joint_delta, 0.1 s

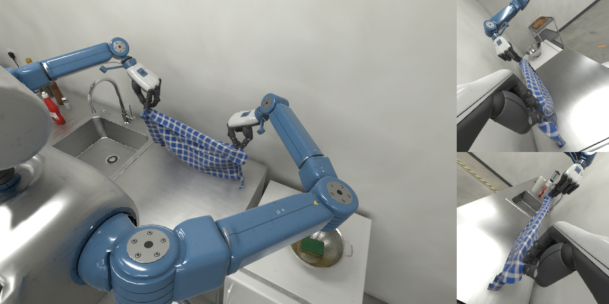R joints 73 40 -75 85 105 -67 -53, 767 -129 340, 1 1 -100, 0 100 1, 0, tips 21 47 175, 35 66 177, 11 68 177, -14 61 79, -31 60 72. L joints 76 57 -73 85 115 -77 -65, 738 334 404, 0 0 -100, 0 100 0, 0, tips 23 -50 175, 34 -66 177, 8 -63 175, -14 -61 79, -31 -60 72. Torso joints 635. Camera -10 -437 1149, 63 29 -72, 45 -89 3

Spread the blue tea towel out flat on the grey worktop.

R473513491529485529504500t504530489i494487494m496488492r500500500l501500500 L481529483543504535497500t502474490i495513494m499509494r500500500l501501500
